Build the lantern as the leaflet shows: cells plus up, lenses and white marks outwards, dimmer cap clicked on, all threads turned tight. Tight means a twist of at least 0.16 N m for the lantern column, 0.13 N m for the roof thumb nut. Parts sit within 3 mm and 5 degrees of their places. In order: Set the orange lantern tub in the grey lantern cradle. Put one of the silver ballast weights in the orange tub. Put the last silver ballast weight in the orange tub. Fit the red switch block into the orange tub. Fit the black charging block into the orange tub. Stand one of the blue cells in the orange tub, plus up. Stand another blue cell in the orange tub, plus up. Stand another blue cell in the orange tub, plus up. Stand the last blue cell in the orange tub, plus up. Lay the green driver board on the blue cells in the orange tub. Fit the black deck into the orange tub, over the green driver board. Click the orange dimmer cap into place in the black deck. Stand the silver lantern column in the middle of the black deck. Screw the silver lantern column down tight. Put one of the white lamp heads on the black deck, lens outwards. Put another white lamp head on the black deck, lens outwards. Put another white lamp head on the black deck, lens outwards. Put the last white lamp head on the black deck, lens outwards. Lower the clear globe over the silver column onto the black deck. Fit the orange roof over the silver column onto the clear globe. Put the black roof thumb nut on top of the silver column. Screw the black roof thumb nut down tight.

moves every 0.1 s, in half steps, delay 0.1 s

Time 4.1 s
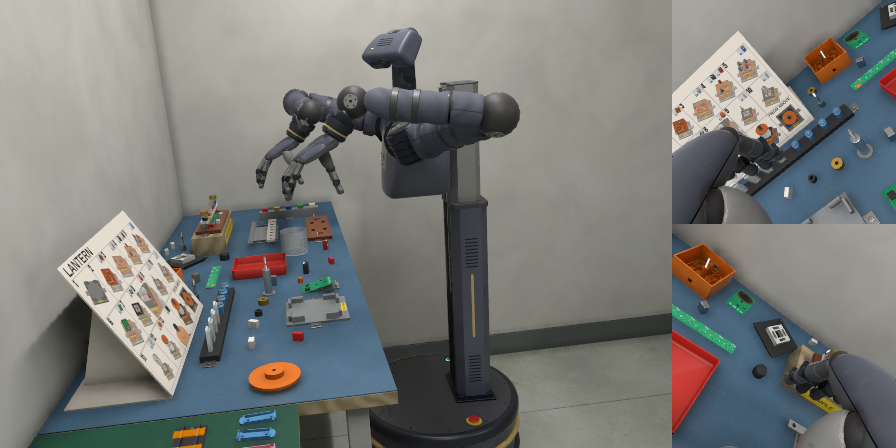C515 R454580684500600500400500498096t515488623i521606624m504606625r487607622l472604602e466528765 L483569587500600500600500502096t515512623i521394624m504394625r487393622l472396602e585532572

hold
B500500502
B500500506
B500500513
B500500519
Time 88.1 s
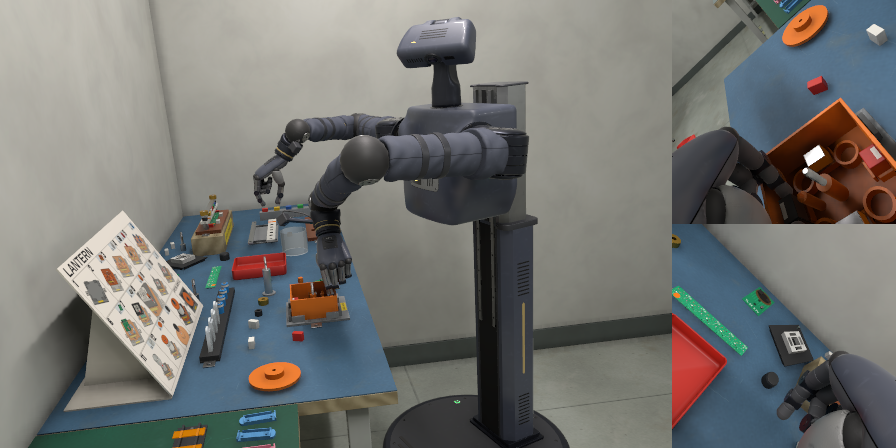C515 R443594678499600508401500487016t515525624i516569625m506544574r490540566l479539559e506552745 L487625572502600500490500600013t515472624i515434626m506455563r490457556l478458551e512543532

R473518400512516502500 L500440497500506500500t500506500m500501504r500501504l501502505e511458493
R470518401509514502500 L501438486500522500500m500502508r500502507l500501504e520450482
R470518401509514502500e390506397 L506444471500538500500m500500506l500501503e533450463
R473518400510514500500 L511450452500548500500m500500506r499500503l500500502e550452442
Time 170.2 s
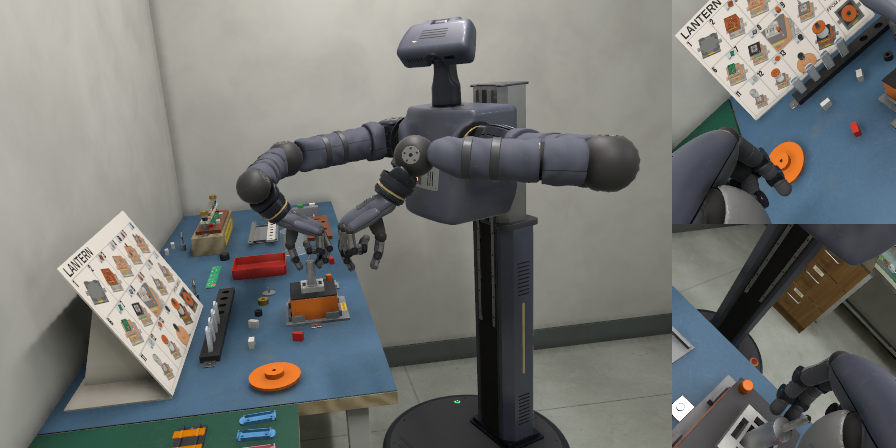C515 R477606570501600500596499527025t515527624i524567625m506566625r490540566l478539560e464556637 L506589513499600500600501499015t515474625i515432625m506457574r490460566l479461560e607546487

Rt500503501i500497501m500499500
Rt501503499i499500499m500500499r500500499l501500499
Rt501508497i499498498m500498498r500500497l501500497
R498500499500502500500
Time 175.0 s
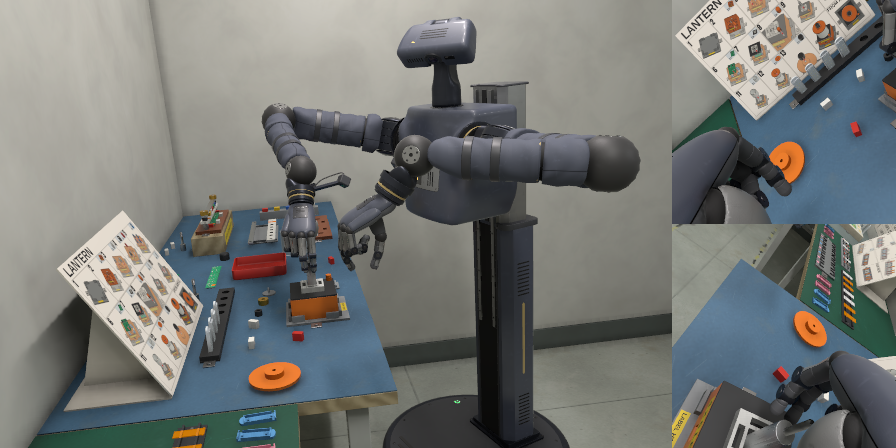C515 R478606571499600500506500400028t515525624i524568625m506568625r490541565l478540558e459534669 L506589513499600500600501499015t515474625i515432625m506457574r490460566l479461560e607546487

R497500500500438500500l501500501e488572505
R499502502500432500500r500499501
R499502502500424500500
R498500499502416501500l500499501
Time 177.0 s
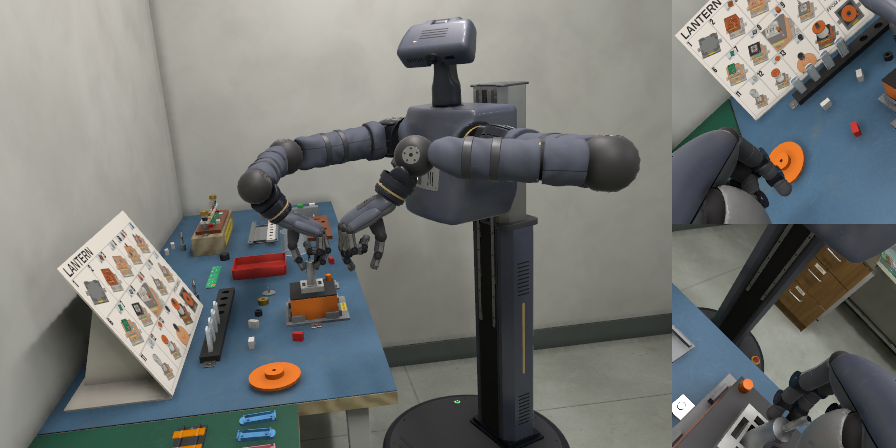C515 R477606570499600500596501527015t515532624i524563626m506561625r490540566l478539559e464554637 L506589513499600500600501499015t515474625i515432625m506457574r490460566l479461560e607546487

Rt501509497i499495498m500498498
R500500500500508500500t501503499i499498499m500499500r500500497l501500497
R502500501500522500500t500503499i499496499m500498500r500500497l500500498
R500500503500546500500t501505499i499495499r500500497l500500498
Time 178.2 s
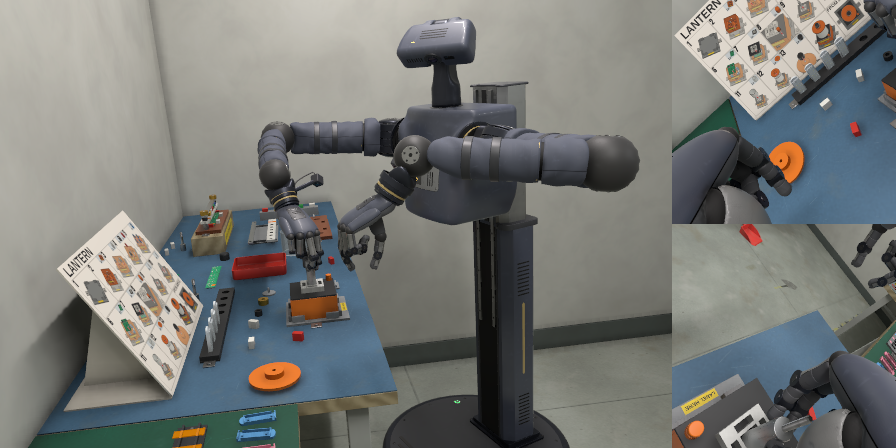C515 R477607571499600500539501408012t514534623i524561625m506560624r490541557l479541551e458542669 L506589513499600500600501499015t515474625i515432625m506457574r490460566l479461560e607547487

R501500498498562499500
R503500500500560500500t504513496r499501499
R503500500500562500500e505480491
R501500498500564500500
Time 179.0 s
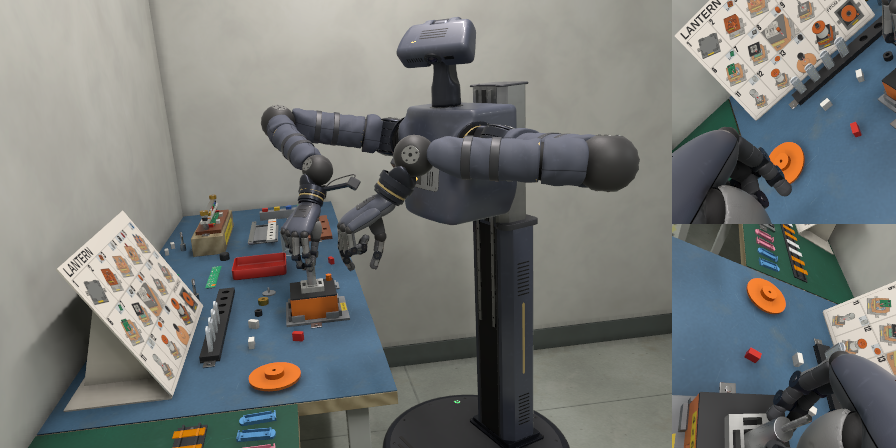C515 R478607571500600500439500420012t514534623i524561625m506560624r490542556l478542551e459535662 L506589513499600500600501499015t515474625i515432625m506457574r490460566l479461560e607547487

R501500496502608501500
R501500496502610501500e526506392
R499500494502608501500
R500500497502574501500t505514496r500501500
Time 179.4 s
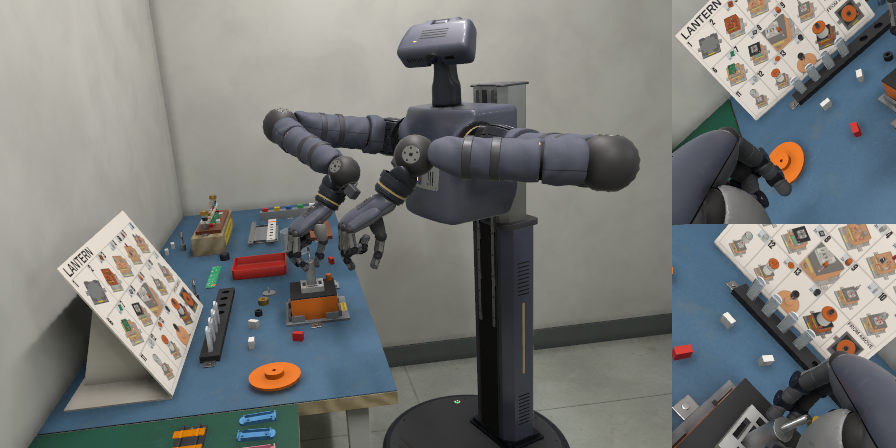C515 R478607571500600499401500488012t514533623i524561625m506560624r490542556l478542551e464536641 L506589513499600500600501499015t515474625i515432625m506457574r490460566l479461560e607546487

R498500499502532501500
hold
hold
hold
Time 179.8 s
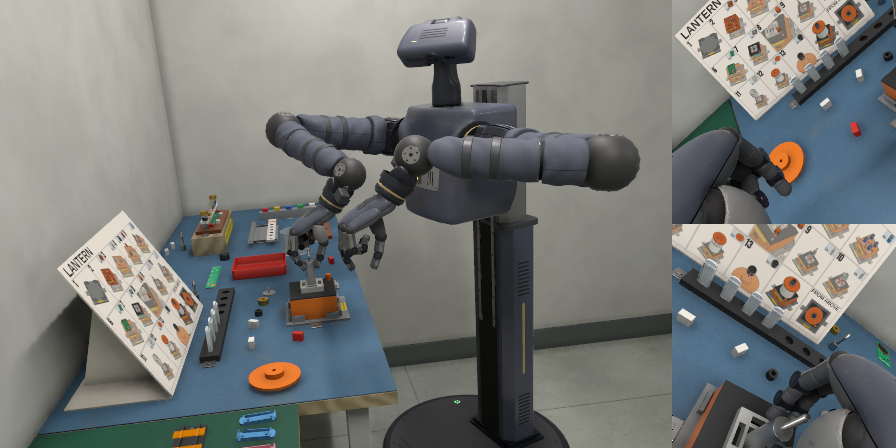C515 R478607571499600499400499502012t514534623i524561625m506560624r490543556l478542551e465537638 L506589513499600500600501499015t515474625i515432625m506457574r490460566l479461560e607546487

R500500497503492500500t504511497i498493498m500496499
R500500500503480500500t502504499i499498499m500499500
R500500500503448500500t500499500i500501500m500501500e487484541
R498502499500418500500t499498500i501502500m500502500
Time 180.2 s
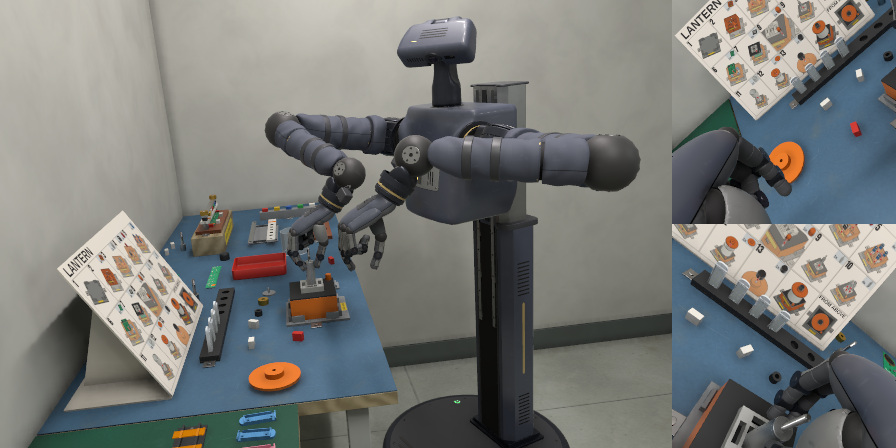C515 R478607571499600500402499482014t515533623i524563625m506560624r490543556l478542551e463536642 L506589513499600500600501499015t515474625i515432625m506457574r490460566l479461560e607546487

R500500500500404500500t499497500i500503500m500504500
R499500502500400500500t500497500i500504500m500504500e481496590
R499500502500400500500t500497500
R499498502500402500500i500503500m500502500r500499502l500499502
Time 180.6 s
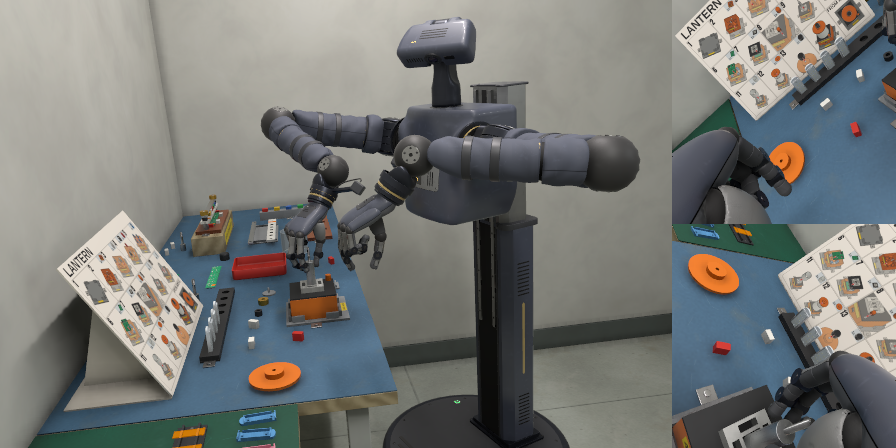C515 R478607571499600500439500421022t514529624i524566625m506565624r490543556l478542551e459535660 L506589513499600500600501499015t515474625i515432625m506457574r490460566l479461560e607546487

R499500502501414498500t501498500m500502500l500498504e499484551
R497500500501428498500t501498501m500502501r500498506l501497504
R498500499500434500500t501498501r500499504l501499505e503484518
R498500499498438499500
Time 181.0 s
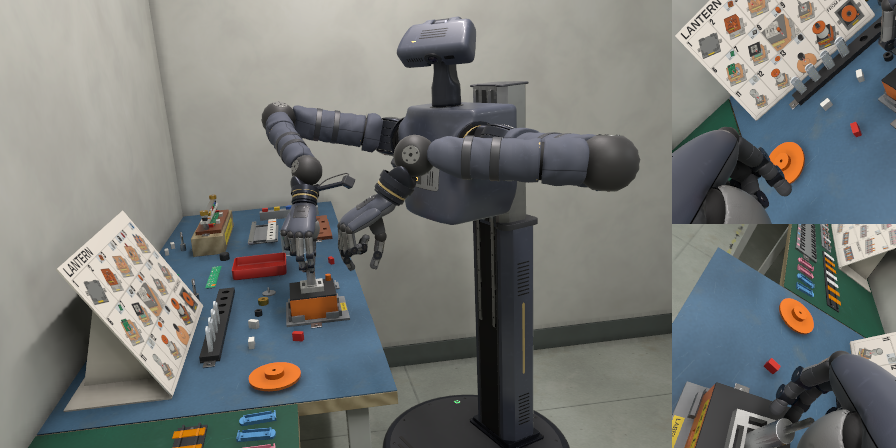C515 R478607571499600501493501400027t515526624i524568625m506568625r490540561l479539556e460532668 L506589513499600500600501499015t515474625i515432625m506457574r490460566l479461560e607547487

R497498500498440499500t500499500r500500502l500500503e491536514
R497498500500438500500r500500502e486570511
R499500502500432500500r500500502l500500502
R499502502501426498500r500500502
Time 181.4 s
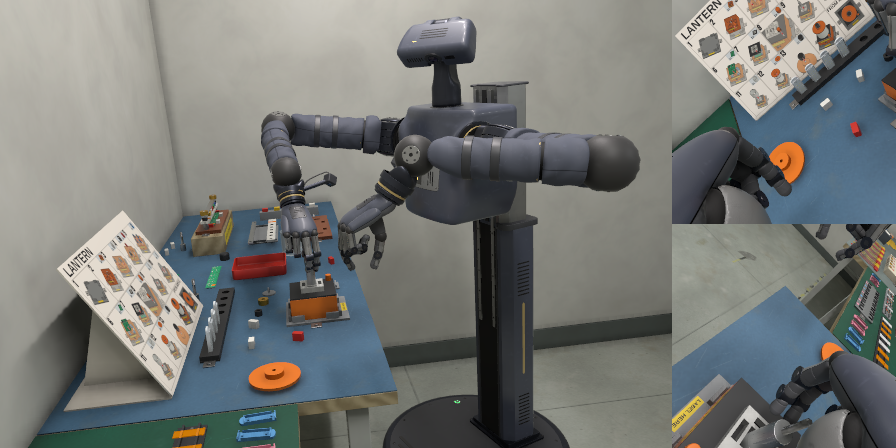C515 R477607571499600500539500408028t515525624i524568625m506568625r490541564l478539559e457543670 L506589513499600500600501499015t515474625i515432625m506457574r490460566l479461560e607546487

R500500500500418500500r500500502
R500500497500410500500
R500500497502404501500e508526421
R501500498502400501500
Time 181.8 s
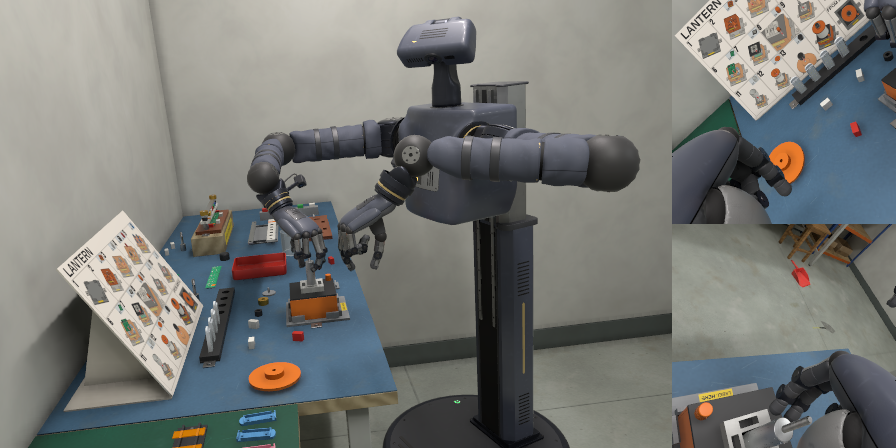C515 R477607571499600500587500450028t515525624i524568625m506568625r490541566l478539560e458553658 L506589513499600500600501499015t515474625i515432625m506457574r490460566l479461560e607547487

R501500498502400501500e521506401
R500500497502400501500
R500500500502412501500
R500500500502450501500
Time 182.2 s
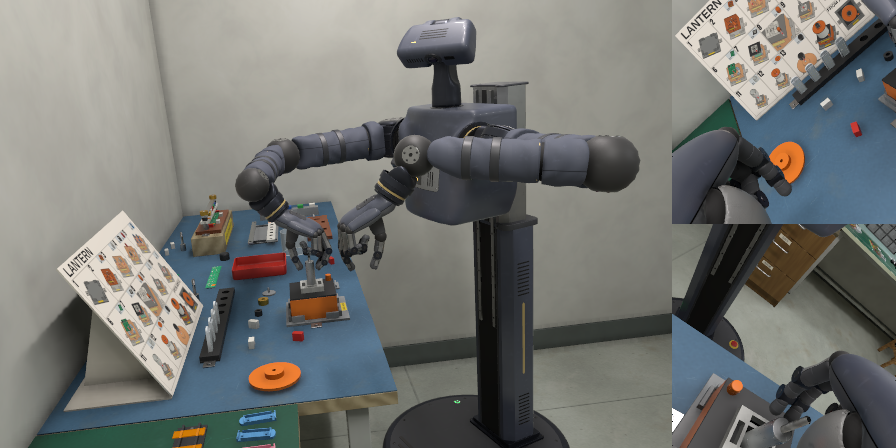C515 R477606570500600499599500513028t515525624i524568625m506568625r490541566l478539560e461555643 L506589513499600500600501499015t515474625i515432625m506457574r490460566l479461560e607547487

R500500500502484501500
R499500502
R499502502500500503500
hold
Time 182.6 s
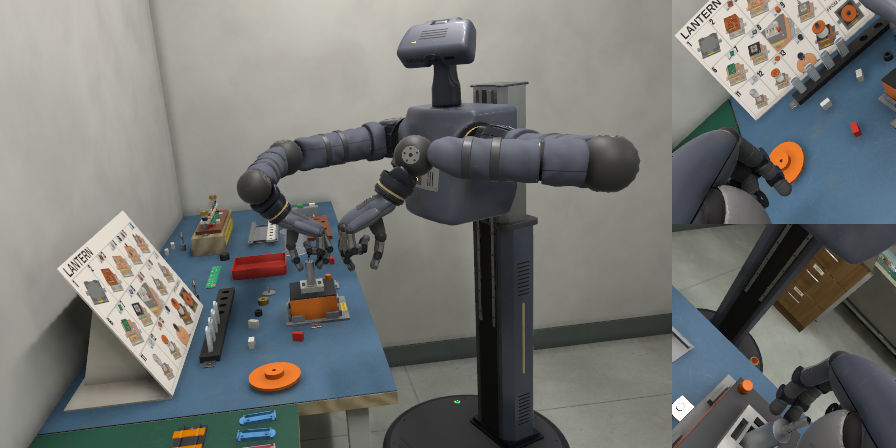C515 R477607571500600500596500527028t515525624i524568625m506568625r490541566l478539560e464555637 L506589513499600500600501499015t515474625i515432625m506457574r490460566l479461560e607547487

R500500500
Rt500506500i500494500m500494500
R497500500t500504500i500496500m500497500
Rt501507499i499497499m500497499l501500499
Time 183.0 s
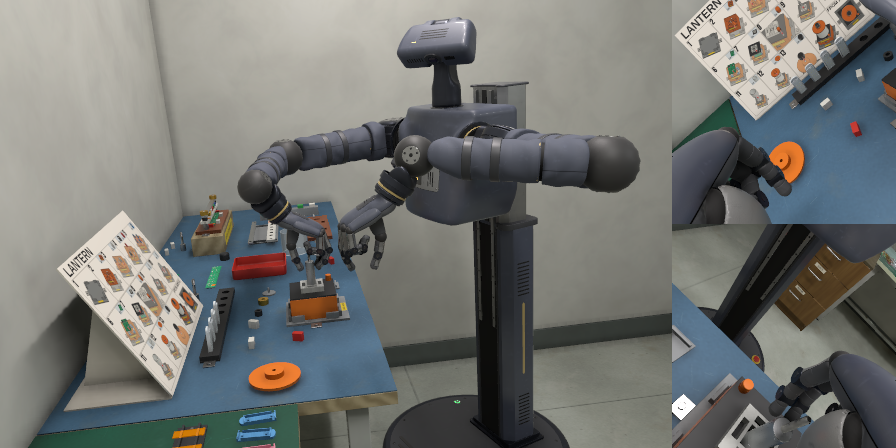C515 R477607571499600500596501526020t515529624i524564625m506564625r490541566l478539560e464555637 L506589513499600500600501499015t515474625i515432625m506457574r490460566l479461560e607547487

R498500499t500504500i500496500m500496500l501500500
hold
Rt500503500i500501500m500496500
R500500500500504500500t500501500i499498500m500499500e499494502
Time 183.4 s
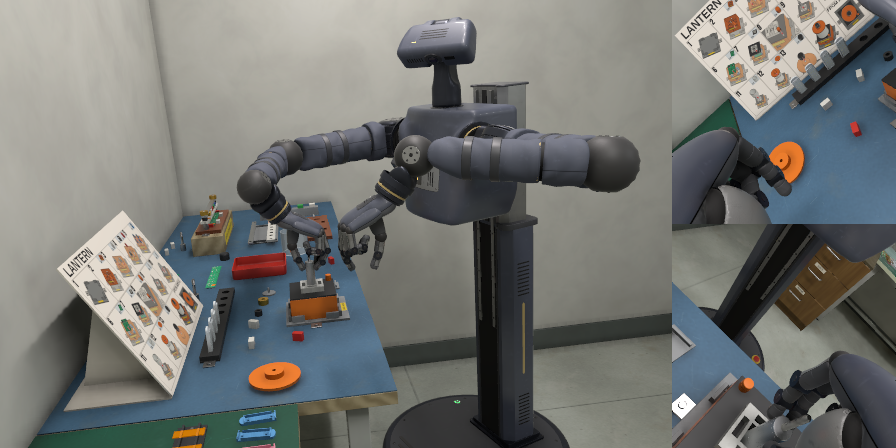C515 R477607570499600500596501526015t515532624i524563626m506561626r490541566l479539560e464555637 L506589513499600500600501499015t515474625i515432625m506457574r490460566l479461560e607547487

R500502500500518500500t500507498i499495498m500497498r500500499l500500499e493494518
R499502502500540500500t501511496i499491498m500494497r500500497l500500497
R499500502500572500500t501512497
R499500502497598500500t502513496r500500497l501500497e471494595
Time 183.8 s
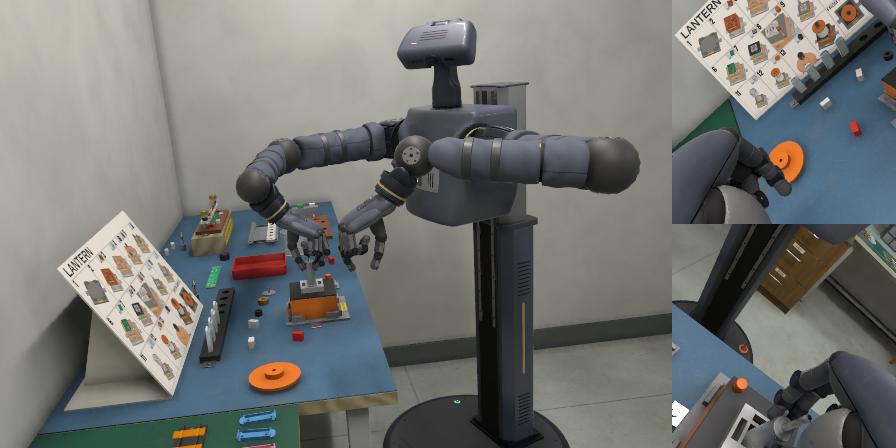C515 R477607570499600501600501496012t515534624i524562626m507560625r490540563l479539557e461555645 L506589513499600500600501499015t515474625i515432625m506457574r490460566l479461560e607547487

R499500502497608500500t502514495i498492497m499494497r500500497
R500500503498608499500t502515495i498491497l501501498
R502500501498602499500t503515495r500500497l500500498e491464580
R501500498497594500500m500494498l500500498e499436558
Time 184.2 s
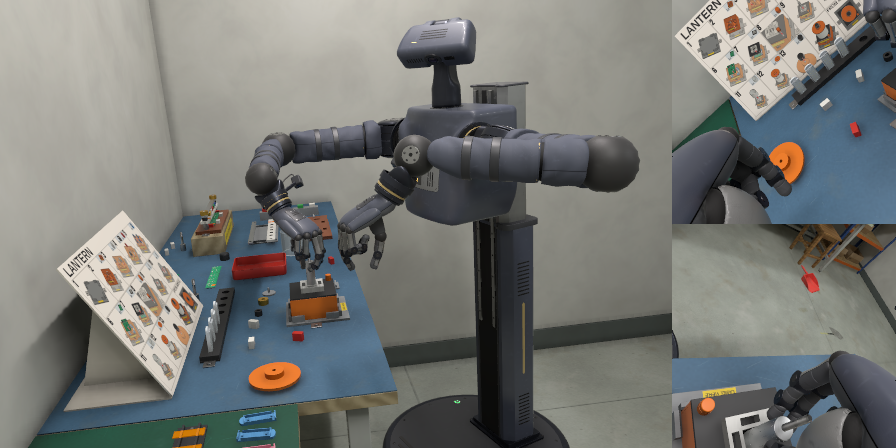C515 R477607571499600501567501426011t514534624i524562625m506560624r490540560l479540554e457550664 L506589513499600500600501499015t515474625i515432625m506457574r490460566l479461560e607547487

R501500498497580500500r500501497l500500498
R501500498497568500500e509432518
R501500498498562499500
R504500498500560500500r499501499l500501499
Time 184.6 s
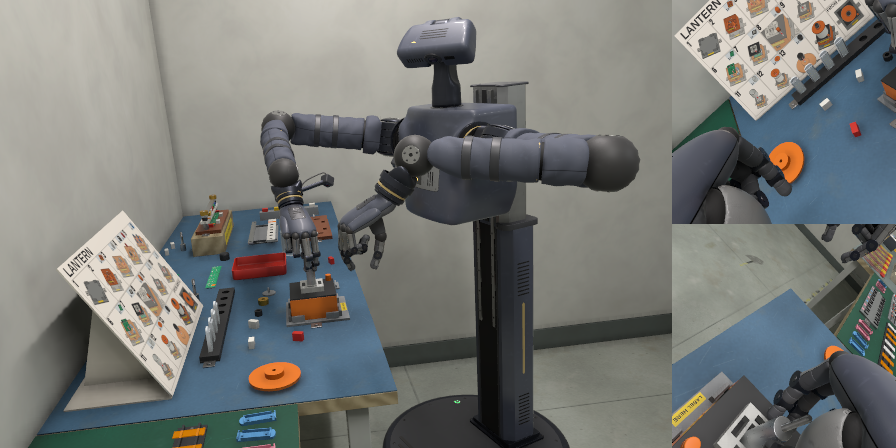C515 R477607571499600500520500402011t515534624i524561625m506559624r490541557l479540553e459535669 L506589513499600500600501499015t515474625i515432625m506457574r490460566l479461560e607547487

R504500498500560500500e505476494
R503500497500560500500e493526499
R500500497498562499500m500495498r500501499l500501499
R500500497500570500500
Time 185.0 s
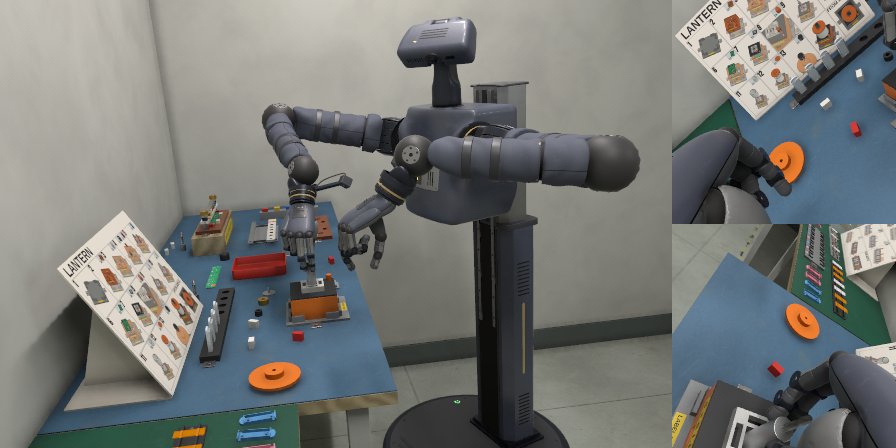C515 R477607571500600500475500403011t514534624i524561625m506559624r490542557l478541552e459535668 L506589513499600500600501499015t515474625i515432625m506457574r490460566l479461560e607547487

R501500496500586500500
R501500496499600502500
R499500494499606502500e515504406
R499500494502610501500
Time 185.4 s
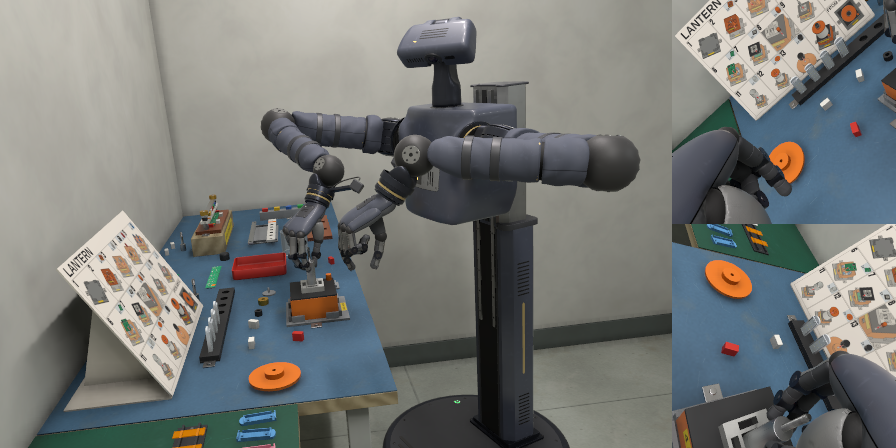C515 R478607571500600499419499441011t514534624i524561625m506559624r490543556l478542551e460536654 L506589513499600500600501499015t515474625i515432625m506457574r490460566l479461560e607547487

R498500496502612501500e528508396
R500500497502594501500
R500500497502552501500t505516494
hold
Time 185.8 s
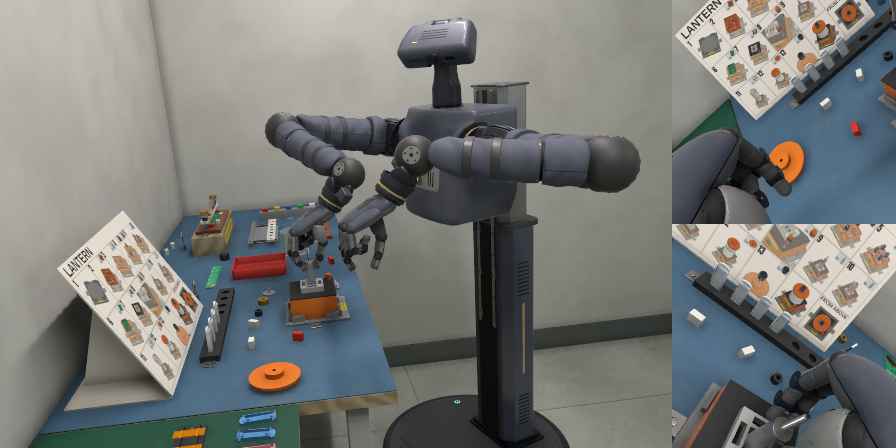C515 R478607570499600499400499500011t514534624i524561625m506559625r490543556l478542551e464538638 L506589513499600500600501499015t515474625i515432625m506457574r490460566l479461560e607547487

hold
hold
R498502499503494500500t503510497i499495498m500497499
R498500499501480498500t500502500i500499500m500499500
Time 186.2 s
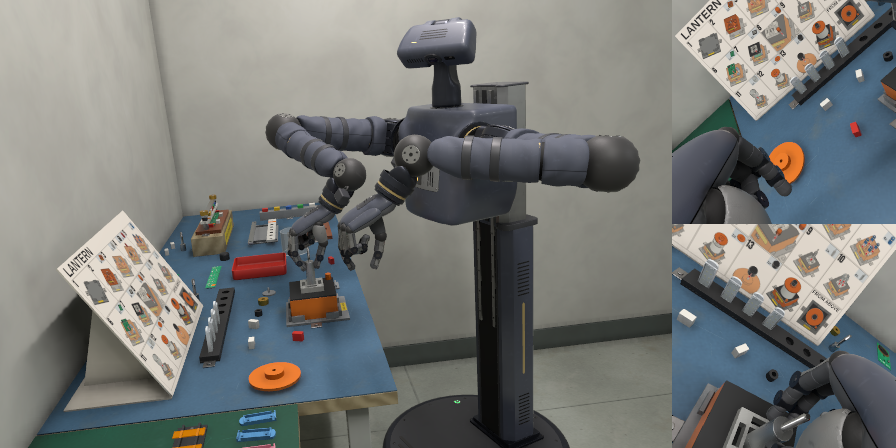C515 R478607571499600500400499499012t514533624i524561625m506559624r490543556l478542551e464538638 L506589513499600500600501499015t515474625i515432625m506457574r490460566l479461560e607547487

R498500499501448498500t500499500i500501500m500501500
R497502500500418500500t500498500i500502500m500503500e477488572
R499502502500404500500t500497500i500504500m500505500
R500500503500400500500t500496500i500506500m500507500r500499501l500499501
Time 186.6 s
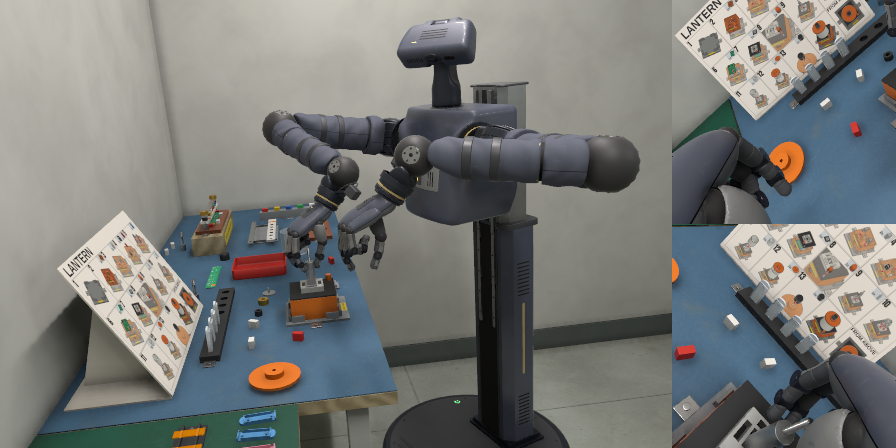C515 R477607570499600500414499449018t514529624i524564625m506562625r490543556l478542551e461536651 L506589513499600500600501499015t515474625i515432625m506457574r490460566l479461560e607547487

R499500502503400500500t501496500r500497503l500500503e485498588
R499500502501404498500r500498506l501498505
R499498502498414499500l500499503e501484550
R499500502498424499500m500501501r500500503l501498503
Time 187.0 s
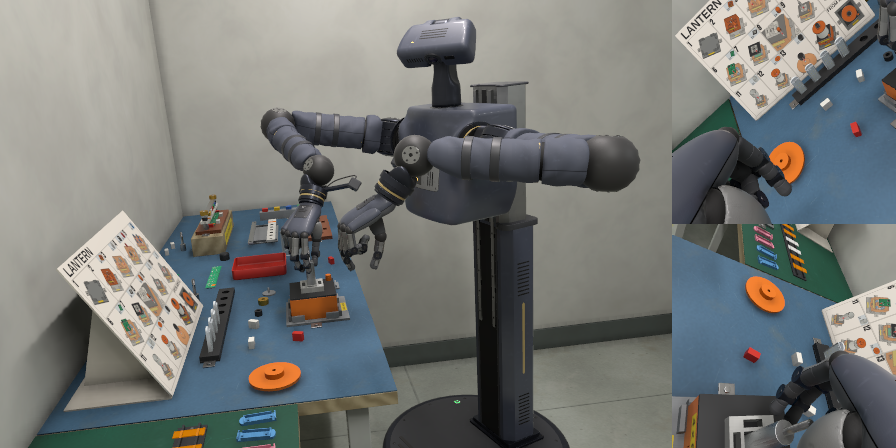C515 R478607571499600501468500405027t515526624i524568625m506568625r490540561l478540555e459535667 L506589513499600500600501499015t515474625i515432625m506457574r490460566l479461560e607547487

R498498499500432500500r500500502l501499503
R497498497500436500500r500500502l501499503
R497500497498440499500r500500502e492536509
R498500499500440497500r500500502l500500502e488568508
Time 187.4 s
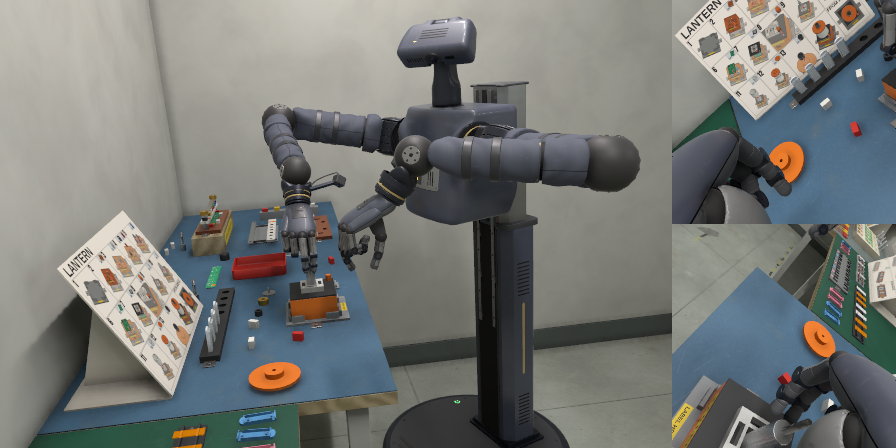C515 R477607570499600500516500401028t515525624i524568625m506568626r490540564l479539558e458537670 L506589513499600500600501499015t515474625i515432625m506457574r490460566l479461560e607546487

R499502502501432498500r500500502
R499500502502424501500
R500500500500418500500
R501500498500408500500e503540436
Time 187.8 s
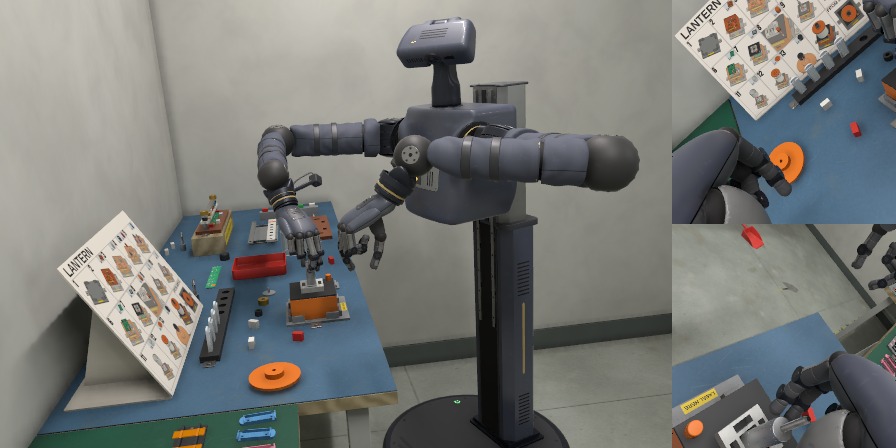C515 R477607571499600500559501419028t515525624i524568625m506568626r490540566l479539560e457548668 L506589513499600500600501499015t515474625i515432625m506457574r490460566l479461560e607547487

R500502497500402500500
R500500497502400501500
R500500500502400501500e522502407
R500500500502400501500
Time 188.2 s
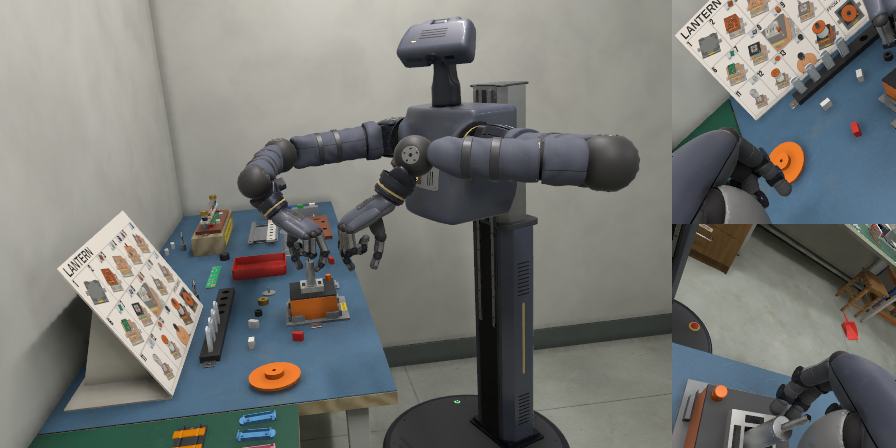C515 R477607571500600499599500488028t515525624i524568625m506568626r490540566l479539560e460555647 L506589513499600500600501499015t515474625i515432625m506457574r490460566l479461560e607547487

R500498497502416501500
R501500498502454501500
hold
R497500503
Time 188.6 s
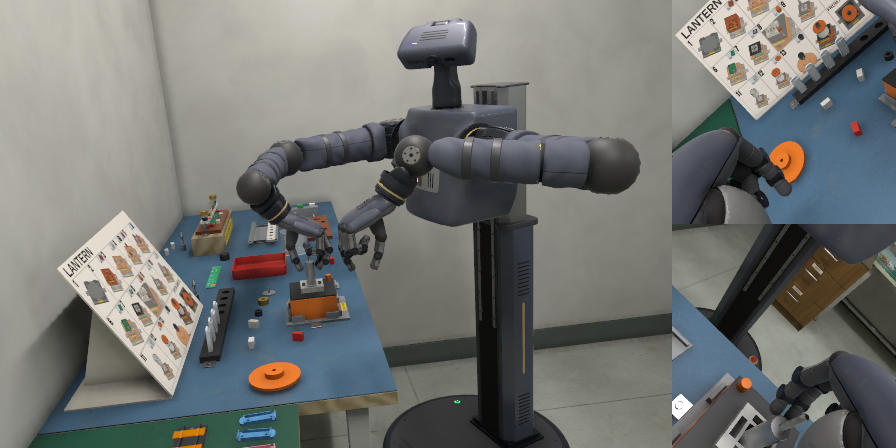C515 R477607570500600500596500527028t515525624i524568625m506568626r490540566l479539560e464555637 L506589513499600500600501499015t515474625i515432625m506457574r490460566l479461560e607547487

hold
hold
Rt500502500i500498500m500497500
Rt500510500i500489500m500489500
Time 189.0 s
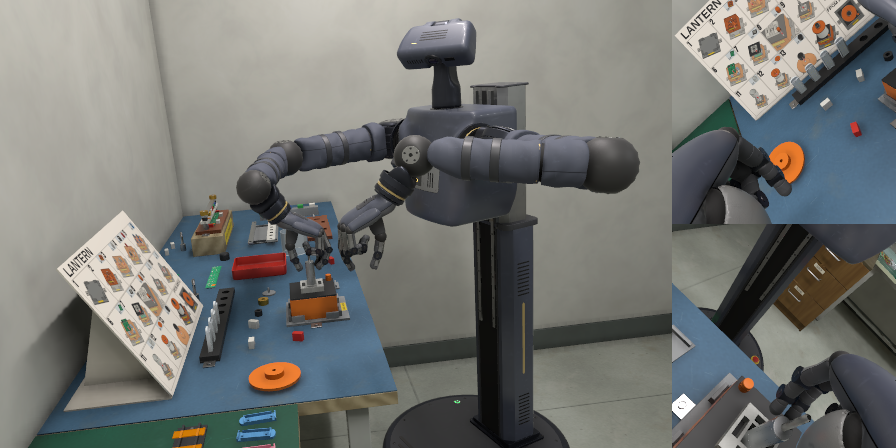C515 R477607570500600500596500526027t515526624i524568625m506568626r490540566l479539560e464555637 L506589513499600500600501499015t515474625i515432625m506457574r490460566l479461560e607547487

Rt500504500i500498500m500498499l500500499
Rt500501500i500498500m500498499
Rt500504500m500499500
Rt500504500m500501500l501500500
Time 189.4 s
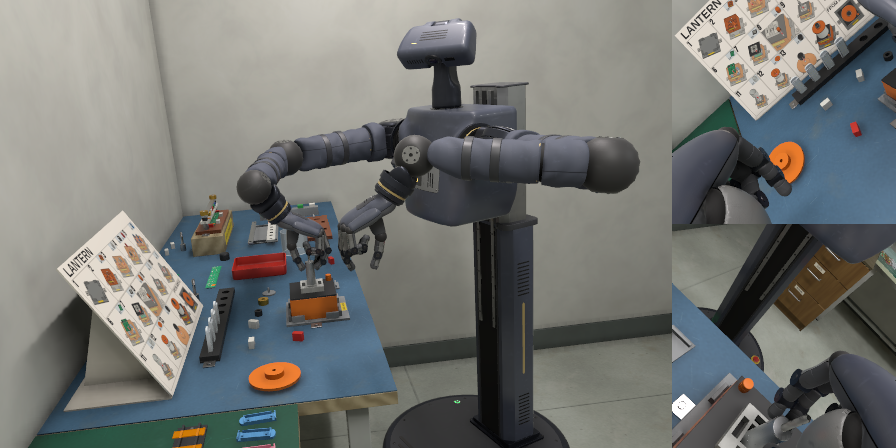C515 R477607570500600500596500526017t515531624i524564626m506563625r490540566l478539559e464555637 L506589513499600500600501499015t515474625i515432625m506457574r490460566l479461560e607547487

Rt500504500m500501500
Rt500503499i499496499m500497499
Rt501509497i499493498m500494498r500501498l500501498
Rt502515494i498490497m500491497r500500497l500500497
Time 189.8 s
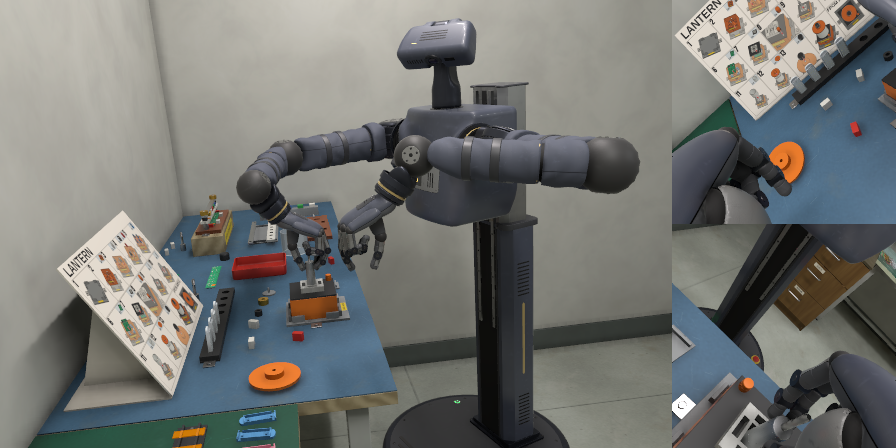C515 R477607570500600500597500526013t515534624i524563626m506561625r490540566l479539559e464555637 L506589513499600500600501499015t515474625i515432625m506457574r490460566l479461560e607547487

Rt502516494r500500497
R500500500500512500500t501511497i499493498m500495499r500500497l501500498
R500500500500528500500t501510497r500500497l501501498e491498524
R502502501499560502500r500500497l501501498 Le500494500
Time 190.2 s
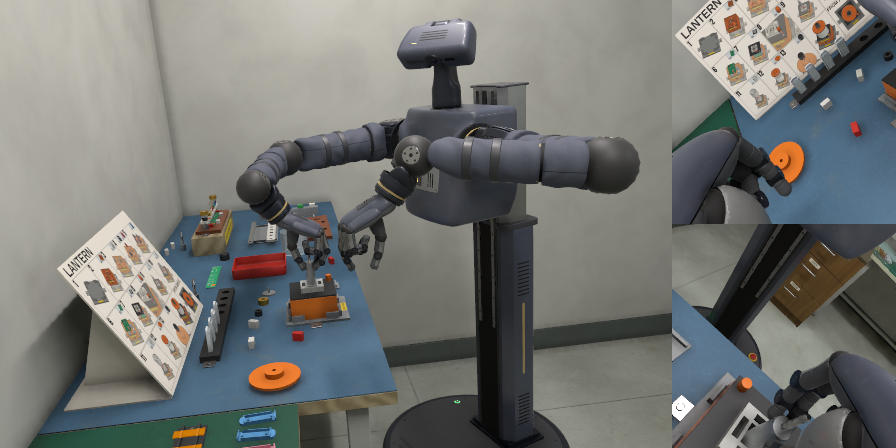C515 R477607570500600500599500517012t515534624i524562625m507560625r490540562l479540555e463555639 L506589513499600500600501499015t515474625i515432625m506457574r490460566l479461560e607546487

R500502503499590502500r500500497l500500498e471496582
R500500503498606499500t501512496l500500498
R499502502498608499500t502514496i498493498m499495498r500501497l500500498e479480602
R502502501497604500500t503516495i498492498m499494497l500501498
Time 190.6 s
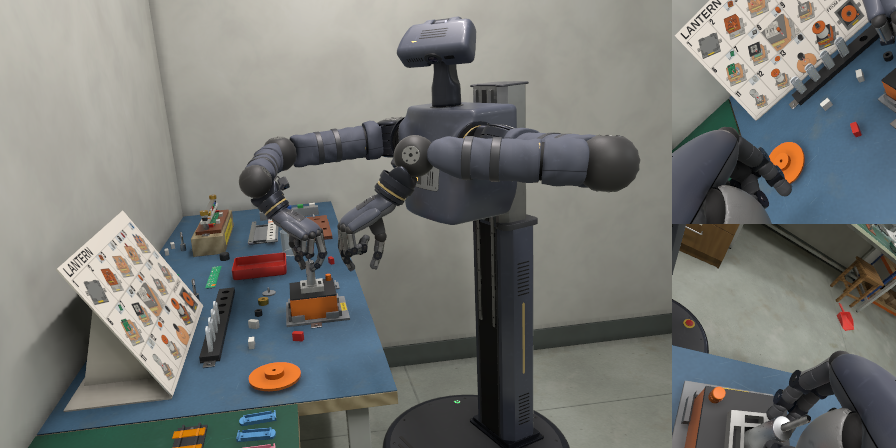C515 R477607571499600501584501446012t514534624i524562625m506560625r490540558l479540553e458553659 L506589513499600500600501499015t515474625i515432625m506457574r490460566l479461560e607547487

R503500500497596500500e495452566
R501500498498586499500r500501499l500501499
R501500498498574499500l500501499e507432523
R501500498497566500500
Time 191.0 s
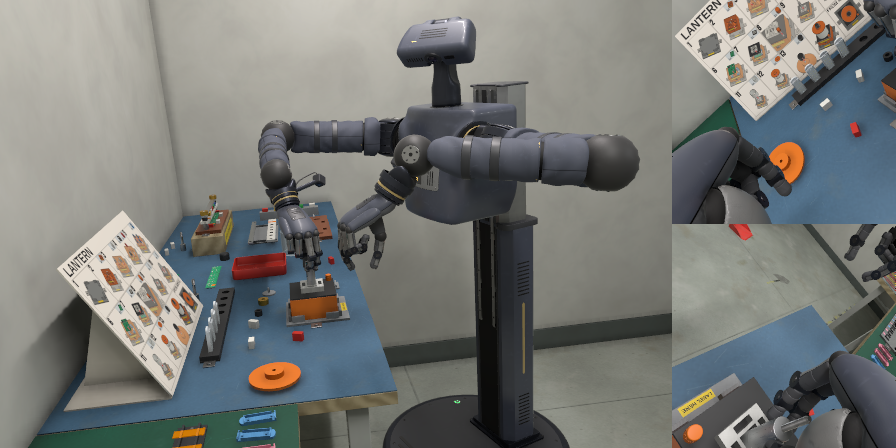C515 R477607571499600500535501406011t514534624i524561625m506559624r490541557l478541551e458541669 L506589513499600500600501499015t515474625i515432625m506457574r490460566l479461560e607547487

R501500498500562500500m500495498r499501499
R504502498500560500500e506468492
R503502497500562500500e499498494
R503500497500564500500
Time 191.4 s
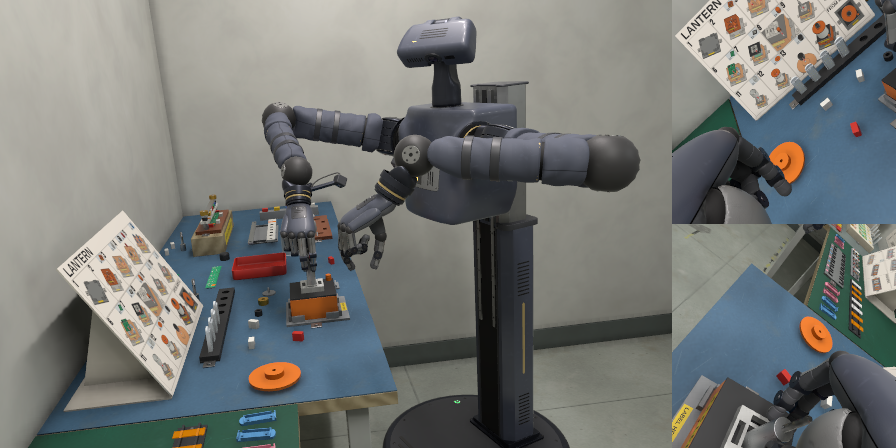C515 R477607571500600500490500401011t514534624i524561625m506559625r490542556l478542551e459533669 L506589513499600500600501499015t515474625i515432625m506457574r490460566l479461560e607546487

R501500496500570500500
R501502496499584502500
R501500496499596502500e507504428
R501500496500604500500
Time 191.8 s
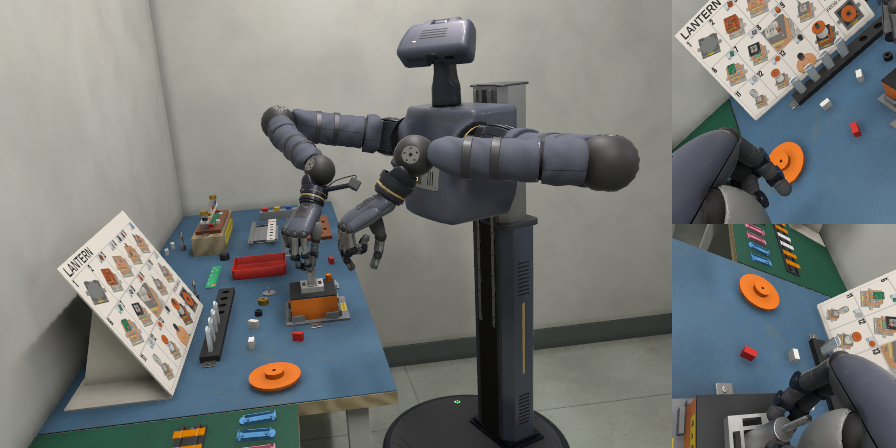C515 R478607571500600499435500424011t514534624i524561625m506559625r490542556l478542551e459535660 L506589513499600500600501499015t515474625i515432625m506457574r490460566l479461560e607546487

R499500494502610501500e523504392
R499502494502612501500
R499500494500600503500e529512408
R500502497502560501500
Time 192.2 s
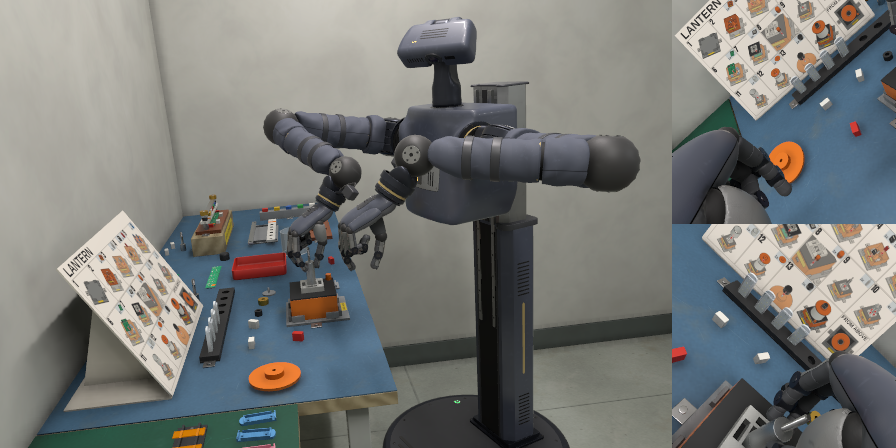C515 R478607571500600499400500492011t513534624i524561625m506559625r490542556l478542551e464536640 L506589513499600500600501499015t515474625i515432625m506457574r490460566l479461560e607547487

R498502499503522500500t506517494r500501500
hold
hold
R498500496502500501500
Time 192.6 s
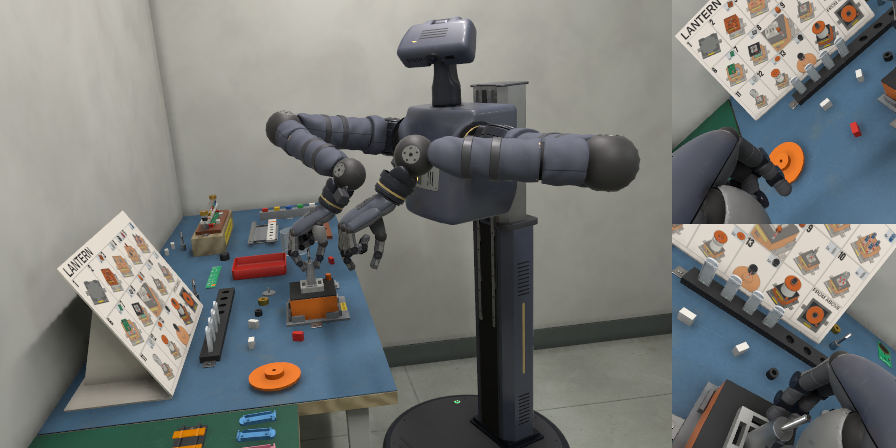C515 R478607571500600499400500501011t514534624i524561626m506560625r490543556l478542551e465537638 L506589513499600500600501499015t515474625i515432625m506457574r490460566l479461560e607547487

R500500497500500500500
hold
hold
hold
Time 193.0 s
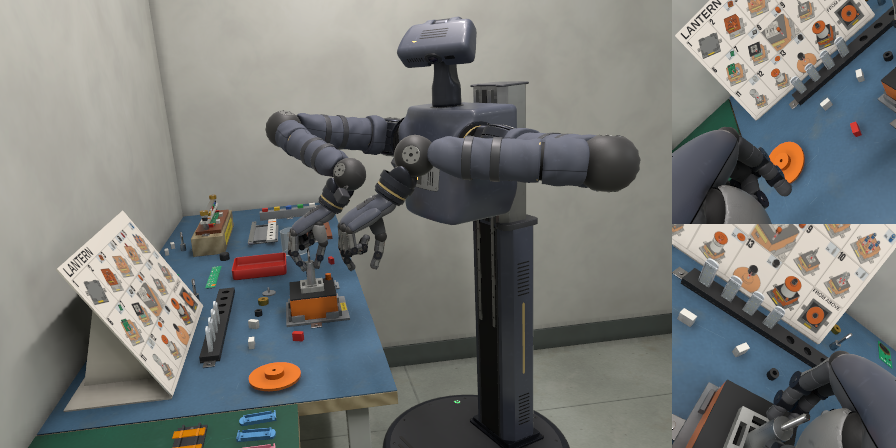C515 R478607571500600499400500501011t514534624i524562626m506560625r490543556l478542551e465537638 L506589513499600500600501499015t515474625i515432625m506457574r490460566l479461560e607547487

R498502499503492500500t504513496i499493498m500495498
R497502497503480503500t501505499i500497499m500498499
R497502497502450501500t500499500i500501500m500501500
R497502497503418500500t500498500i500502500m500503500e478488568
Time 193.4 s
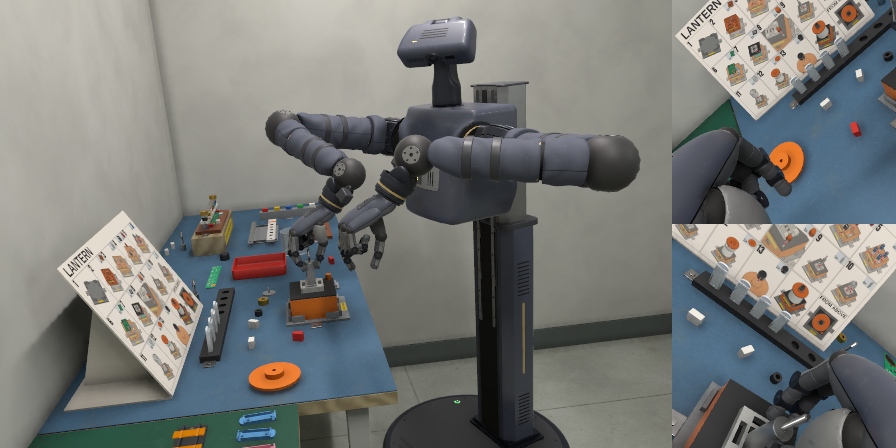C515 R478607571499600499401499483013t514533624i524562626m505560625r490543556l478542551e463536642 L506589513499600500600501499015t515474625i515432625m506457574r490460566l479461560e607547487

R497502500503402500500t500497500i500504500m500504500
R499500502500400500500t500497500i500505500m500504500e479496592
R499498502500400500500t500495500i500505500m500505501r500500503l500499501
R499498502500402500500t501496500r500499504l501498505
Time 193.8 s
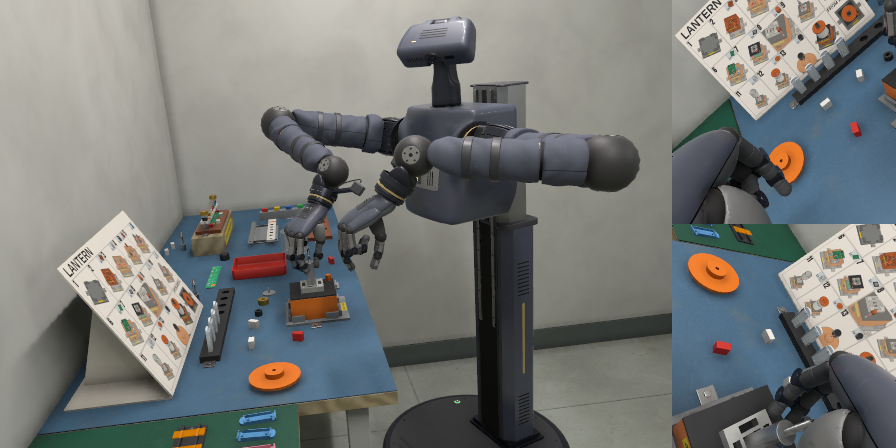C515 R478607571499600500439500421023t514528624i524567626m505565625r490543557l478541551e459534660 L506589513499600500600501499015t515474625i515432625m506457574r490460566l479461560e607546487

R499500502500414500500m501503500r500496505l500499504e501482550
R497500500500426500500r500498505l500499503
R498498499501434498500r500501504l501498503
R497498497500438497500r500501503l501498503
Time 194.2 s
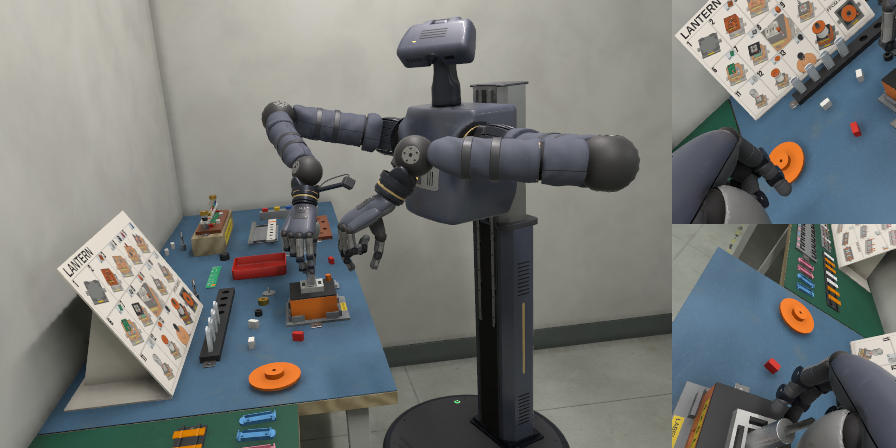C515 R478607571499600501493501400028t515526624i524569626m506568625r490541563l478539556e460531668 L506589513499600500600501499015t515474625i515432625m506457574r490460566l479461560e607547487

R496498499498440499500r500500502
R497498500498440499500l500500501e487566510
R499500502500436500500r500499501l500501501
R499502502500428500500
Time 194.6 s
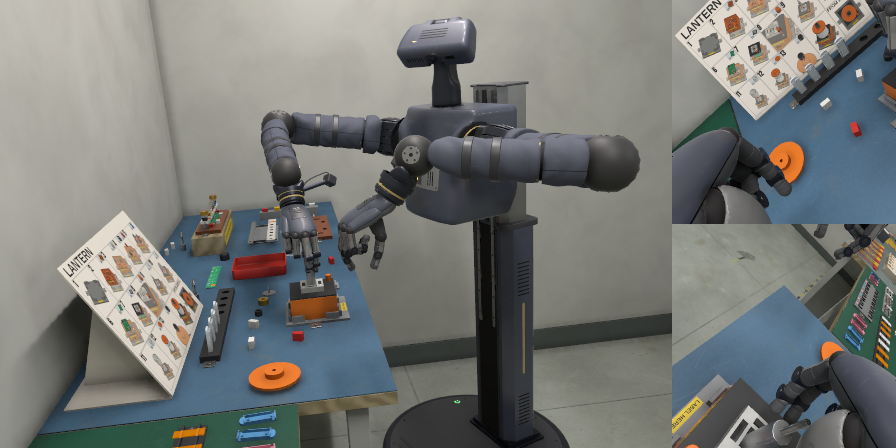C515 R477607571500600500531500405028t515526624i524569626m506568625r490541565l479538558e458538669 L506589513499600500600501499015t515474625i515432625m506457574r490460566l479461560e607547487

R498500499500420500500r500500501l500501501
R500500497502410501500
R501500498502402501500e508532424
R501502498500400500500
